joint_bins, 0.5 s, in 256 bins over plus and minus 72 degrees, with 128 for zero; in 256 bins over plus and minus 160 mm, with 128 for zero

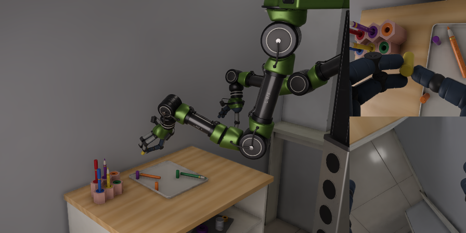R joints -30 48 43 15 -110 23, 640 131 150, 28 15 -95, 95 10 30, 126, tips 0 -75 146, 12 73 147, -12 73 147. L joints 51 4 109 21 -96 59, 408 608 151, 20 60 -77, 45 -76 -48, 5, tips 0 12 129, 12 -13 131, -12 -7 130. Torso joints 711. Base. Camera -1053 940 781, 91 -28 -31, -30 -96 1

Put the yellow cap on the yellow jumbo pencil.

128 128 128 128 128 128 255 128 128 128 128 128 128 128 128 128 149 156 98 150 128 185 4 128 129 129 128 128 127 128 128 128 128 128 128 128
